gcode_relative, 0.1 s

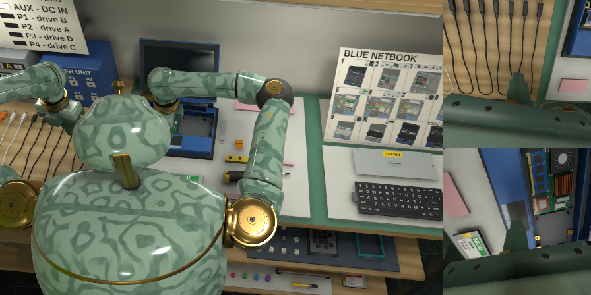R 466 1 918, 0 1 -100, 100 0 0, 0. L 405 268 970, 6 0 -100, -18 -98 -1, 0. Base. Camera -261 -186 1842, 60 2 -80, 8 -100 3

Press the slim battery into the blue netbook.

T2 G91 G1 X0.1 Y0.3 Z-0.1
M100 (base) -0.6 -2.3 0.0
